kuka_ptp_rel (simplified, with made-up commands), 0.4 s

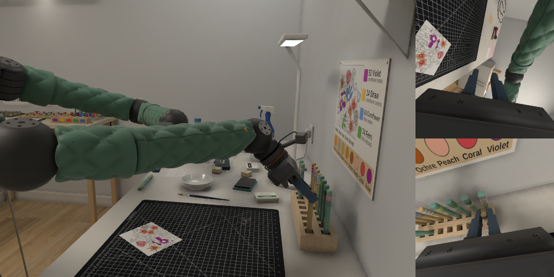R joints 80 11 -85 61 42 -60 59, 1112 46 138, 70 1 -71, 2 -100 0, 13. L joints 63 50 -71 113 122 -38 -143, 709 35 203, 2 -94 -35, 1 -35 94, 28. Torso joints 609. Base. Camera 997 -750 457, -18 96 -22, 98 19 0

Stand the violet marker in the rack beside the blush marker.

R: PTP_REL {A1 -0.04, A2 -0.02, A3 0.02, A4 -0.13, A5 0.03, A6 0.06, A7 -0.11}
R: GRIP(28.3)
